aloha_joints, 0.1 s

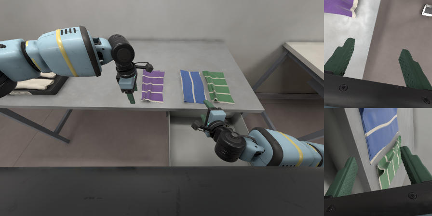R joints 71 54 -83 137 -16 -80 -2, 474 -197 878, 91 3 -41, 41 1 91, 66. L joints 121 28 -101 91 95 -82 -28, 533 131 914, -1 1 -100, -100 1 1, 69. Torso joints 413. Base. Head 0 55. Camera 182 0 1308, 57 0 -82, 0 -100 0
[2.114, 0.494, -1.767, 1.594, 1.653, -1.429, -0.492, 0.62, 1.233, 0.941, -1.454, 2.389, -0.277, -1.403, -0.040, 0.60, 0.413, 0.000, 0.000, 0.000, -0.001, 0.960]

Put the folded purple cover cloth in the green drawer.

[2.102, 0.461, -1.760, 1.542, 1.656, -1.424, -0.510, 0.62, 1.360, 0.841, -1.370, 2.294, 0.073, -1.448, -0.137, 0.63, 0.413, 0.000, 0.000, 0.000, 0.000, 0.959]
